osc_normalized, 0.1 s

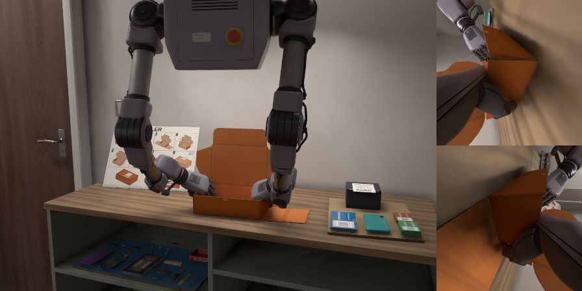R 272 -127 21, 74 -20 -64, 17 98 -10, 0, tips 15 36 124, 21 48 125, 5 50 124, -11 49 122, -28 48 109. L 298 117 26, 70 -6 -72, 11 99 3, 9, tips 18 -40 122, 22 -64 124, 5 -64 124, -12 -62 121, -32 -64 109. Base. Camera -1231 -191 498, 97 16 -17, 16 -99 -1

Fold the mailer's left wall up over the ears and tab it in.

[0.000, 0.000, 0.000, 0.000, 0.000, 0.000, 0.99, 0.000, 0.000, 0.000, 0.000, 0.000, 0.000, 0.000, 0.000, 0.000, 0.000, 0.000, 0.000, 0.000, 0.000, 0.000, 0.000, 0.000, -0.008, 0.000, -0.014, -0.001, 1.00, 0.000, 0.000, 0.000, 0.000, 0.000, 0.000, 0.000, 0.000, 0.000, 0.000, 0.000, 0.000, 0.000, 0.000, 0.000, 0.000, 0.000, 0.000]
